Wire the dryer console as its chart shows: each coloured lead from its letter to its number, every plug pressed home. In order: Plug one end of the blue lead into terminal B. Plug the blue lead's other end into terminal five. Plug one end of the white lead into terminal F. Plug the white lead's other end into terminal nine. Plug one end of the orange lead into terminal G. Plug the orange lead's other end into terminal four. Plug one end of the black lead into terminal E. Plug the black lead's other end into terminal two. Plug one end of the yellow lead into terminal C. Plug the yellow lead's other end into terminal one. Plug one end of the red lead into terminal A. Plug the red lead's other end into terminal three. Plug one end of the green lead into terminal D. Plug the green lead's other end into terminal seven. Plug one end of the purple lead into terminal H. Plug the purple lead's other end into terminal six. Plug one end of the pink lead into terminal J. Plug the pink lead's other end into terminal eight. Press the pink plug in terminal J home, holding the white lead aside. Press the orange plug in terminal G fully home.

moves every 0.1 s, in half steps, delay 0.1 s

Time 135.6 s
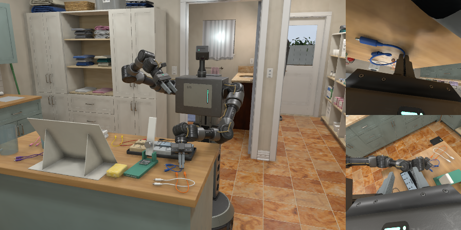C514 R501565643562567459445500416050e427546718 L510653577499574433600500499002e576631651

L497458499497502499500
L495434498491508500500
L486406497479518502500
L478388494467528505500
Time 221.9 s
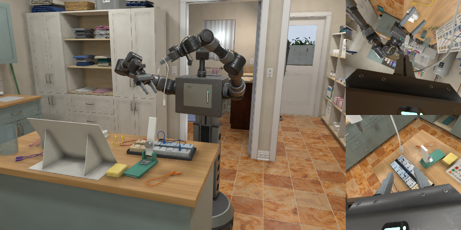C514 R469567655550567445426500432054e411538750 L483523650422547541466523409003e587525646

hold
hold
hold
hold
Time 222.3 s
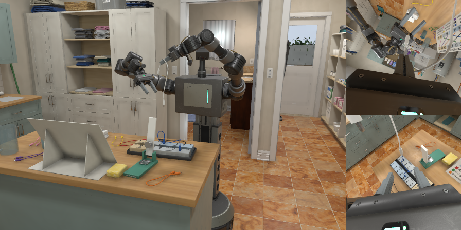C514 R469567655550567445426500432054e411538750 L483523650422547541466523409003e587525646

hold
R508502492501500502500
R516508482504500505500
R534518463508500508500
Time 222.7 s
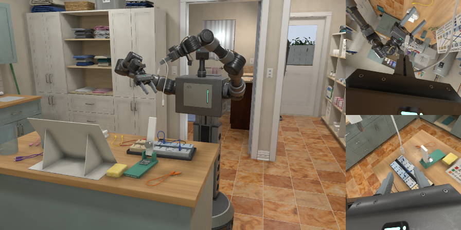C514 R469567655550567445426500432054e411537749 L483523650422547541466523409003e587525646

R552526445512500512500
R562532436515500513500
R560532437512500512500
R550530445508500508500e556486434
